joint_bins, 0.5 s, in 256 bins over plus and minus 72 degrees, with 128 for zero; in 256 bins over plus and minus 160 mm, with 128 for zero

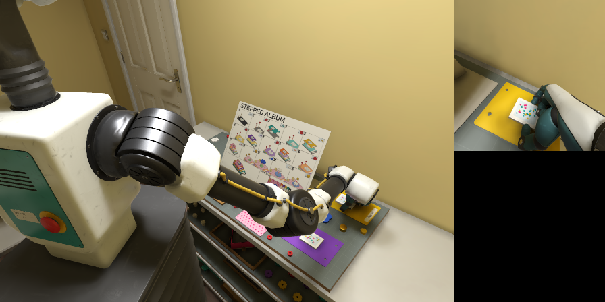R joints 21 38 49 49 -39 6, 490 -572 814, 15 24 -96, 85 -52 0, 27, tips 16 17 107, 16 76 108, 7 44 69, -10 40 61, -21 40 56. Torso joints 440. Base. Camera -303 -409 1558, 79 27 -56, 28 -96 -8

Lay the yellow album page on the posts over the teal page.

115 136 152 123 121 148 31 128 128 128 128 128 128 128 128 124 128 129 125 127 129 126 128 128 128 128
